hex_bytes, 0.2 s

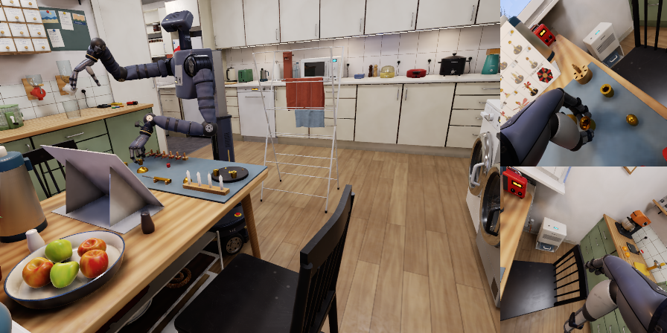R -874 83 1592, 0 100 0, -85 0 -53, 96, tips 15 -12 123, 21 106 124, 4 106 125, -13 107 122, -28 104 102. L -622 474 1455, 0 100 0, 57 0 82, 18, tips 15 -28 124, 24 -60 126, 6 -61 125, -10 -40 60, -21 -39 55. Base. Camera 1270, -3 35 93, 100 7 0

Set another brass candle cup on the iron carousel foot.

8008008008008008000008008008008008008008008008008008008008008008006AB7EC7417FD802667F7C8008008008008008007FB80F7FC8017FA7EF7FE7F87F3800800800
